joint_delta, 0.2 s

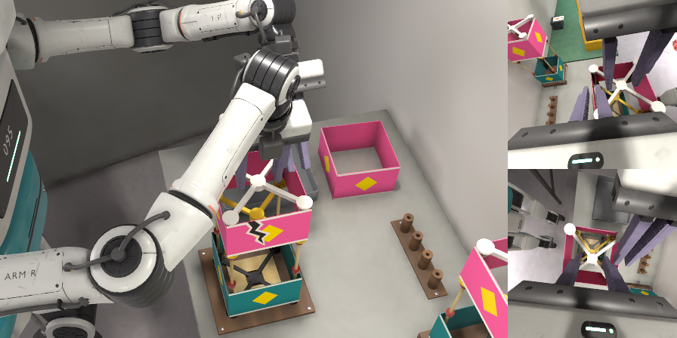R joints 100 4 -76 59 -83 102 -44, 521 20 349, -4 15 -99, 98 22 0, 51. L joints 74 26 -45 76 -90 85 -35, 588 49 347, 15 -68 -72, -98 -21 0, 16. Torso joints 392. Base. Camera 471 -646 1170, 4 64 -77, 100 -5 1

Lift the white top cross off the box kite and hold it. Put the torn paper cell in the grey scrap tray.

R483504493516492484505500 L483480484495481471500500 B500500500
